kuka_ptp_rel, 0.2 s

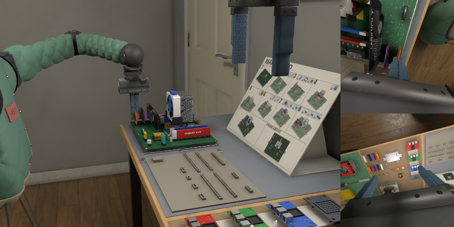R joints 0 113 19 105 -63 101 -158, 576 -591 362, 0 0 -100, 0 100 0, 110. L joints 103 65 -99 136 -85 88 -19, 533 254 69, 0 0 -100, -100 0 0, 1. Torso joints 497. Base. Camera 324 -1054 435, 25 93 -28, 97 -26 -2

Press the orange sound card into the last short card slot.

L: GRIP(19.6)
